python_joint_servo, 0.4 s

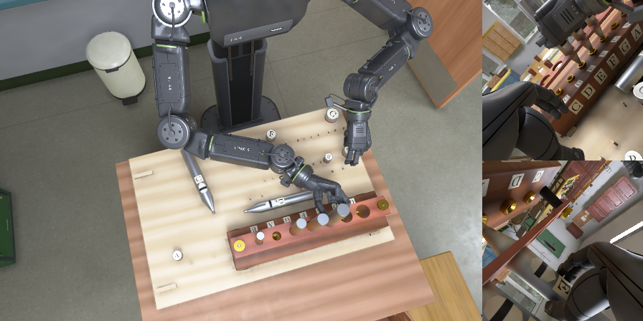R joints 52 19 -73 87 -34 -29 -2, 650 54 208, 100 -5 0, 5 100 -1, 25, tips 13 19 104, 20 57 105, 6 57 105, -8 34 48, -18 34 44. L joints 33 55 -47 130 27 -70 49, 479 174 144, 16 -2 -99, -96 23 -16, 47, tips 12 -10 105, 20 -69 106, 6 -70 105, -8 -33 55, -18 -32 50. Torso joints 873. Base. Camera 753 -219 1133, -32 8 -94, 27 96 -1
right.servo_j([0.915, 0.328, -1.277, 1.521, -0.591, -0.499, -0.037])
right.gripper.move(0.025)
right.move_thumb(0.013, 0.019, 0.104)
right.move_index(0.020, 0.057, 0.105)
right.move_middle(0.006, 0.057, 0.105)
right.move_ring(-0.008, 0.034, 0.048)
right.move_little(-0.018, 0.034, 0.044)
left.servo_j([0.568, 0.952, -0.828, 2.264, 0.465, -1.229, 0.850])
left.gripper.move(0.047)
left.move_thumb(0.012, -0.010, 0.105)
left.move_index(0.020, -0.069, 0.106)
left.move_middle(0.006, -0.070, 0.105)
left.move_ring(-0.008, -0.033, 0.055)
left.move_little(-0.018, -0.032, 0.050)
torso.move(0.873)
base.move(0.000, 0.000, 0.000)

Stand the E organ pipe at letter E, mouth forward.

right.servo_j([0.893, 0.321, -1.265, 1.504, -0.623, -0.483, -0.023])
right.gripper.move(0.010)
right.move_thumb(0.014, 0.039, 0.099)
right.move_index(0.018, 0.047, 0.103)
right.move_middle(0.005, 0.049, 0.102)
left.servo_j([0.569, 0.952, -0.829, 2.262, 0.465, -1.229, 0.849])
left.move_thumb(0.012, -0.009, 0.105)
left.move_ring(-0.009, -0.033, 0.055)
